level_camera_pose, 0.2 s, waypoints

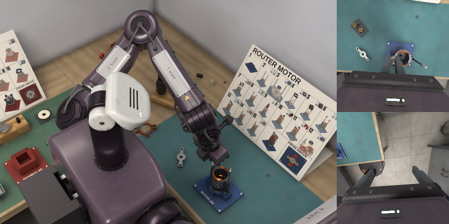R 409 931 352, 0 100 0, 59 0 -81, 110. L 145 1128 779, 20 97 16, 62 0 -78, 12. Base. Camera 1269, 0 75 66, 100 0 0
R602733338500600500559500419110 L536782445520597516562500422012 B500500500

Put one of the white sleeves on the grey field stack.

L536786445520597516562500422000
